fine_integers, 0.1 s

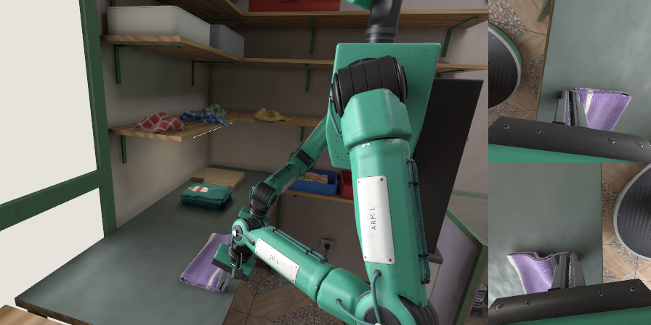R 397 -12 816, 31 6 -95, -94 -13 -31, 5. L 368 237 816, 34 2 -94, 93 15 34, 5. Base. Camera 96 839 1387, 34 -90 -28, -93 -36 5
39704,-1230,81558,-21694,18911,-2814,450,36845,23656,81594,18677,21750,3516,469,0,0,0

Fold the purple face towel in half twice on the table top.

39940,-1198,81290,-21664,18905,-2774,463,36997,23668,81321,18699,21735,3477,423,1,4,3
